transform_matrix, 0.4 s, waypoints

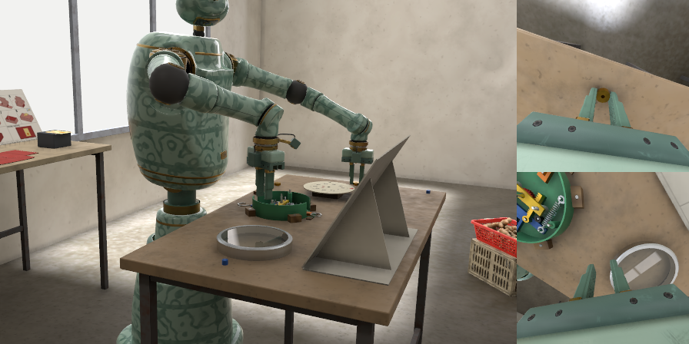R 369 -311 106, -1 0 -100, 76 -66 0, 27. L 563 329 16, 0 0 -100, 100 -7 0, 23. Base. Camera 707 -1673 458, -25 95 -21, 97 26 2
right matrix: 0.655 0.756 -0.007 0.369 0.756 -0.655 -0.003 -0.311 -0.007 -0.003 -1.000 0.106; gripper: 0.027
left matrix: 0.075 0.997 -0.002 0.563 0.997 -0.075 -0.001 0.329 -0.001 -0.002 -1.000 0.016; gripper: 0.023
base: 0.000 0.000 0.000

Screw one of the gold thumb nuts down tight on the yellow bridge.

left matrix: 0.077 0.997 -0.006 0.563 0.997 -0.077 0.000 0.329 0.000 -0.006 -1.000 0.025; gripper: 0.017
